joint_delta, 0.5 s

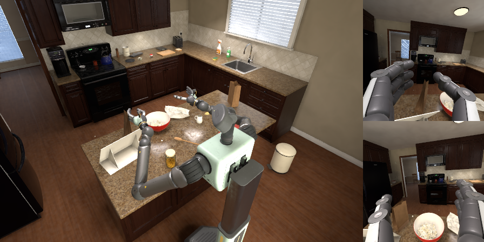R joints 48 53 -40 119 3 -45 150, 716 -226 1475, 98 13 13, 13 -99 0, 126, tips 0 -76 145, 23 74 147, 0 74 147, -23 74 147. L joints 40 42 -27 119 -2 -46 141, 715 213 1481, 98 -14 14, -15 -99 1, 39, tips 0 29 144, 23 -28 146, 0 -28 146, -23 -28 146. Torso joints 928. Base. Camera -464 742 2303, 63 -51 -59, -63 -77 0

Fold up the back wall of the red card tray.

R501498499501501498498500t500500500i500500500m500501500r500501500 L499502502501499501502501t500500500i500500500m500500500r500500500 B505342500
